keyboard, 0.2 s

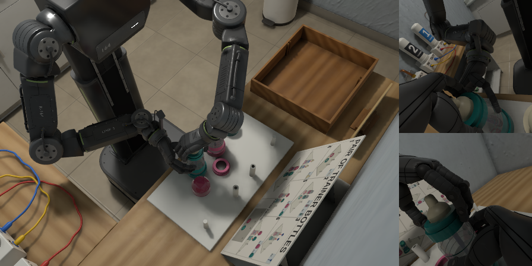R -83 988 514, 94 34 -8, -8 0 -100, 51, tips 13 8 105, 18 71 105, 3 72 105, -10 71 102, -23 67 92. L -78 939 514, 0 100 0, 100 0 9, 55, tips 12 -5 104, 18 -73 105, 4 -73 105, -11 -65 103, -23 -67 92. Base. Camera 1074, -5 85 52, 100 6 0

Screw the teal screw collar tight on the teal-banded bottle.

R> x15 L> w1 q4 z2 thumb 0 1 0 index 0 -3 0 middle 0 -2 0 ring 0 -3 0 little 0 -2 0
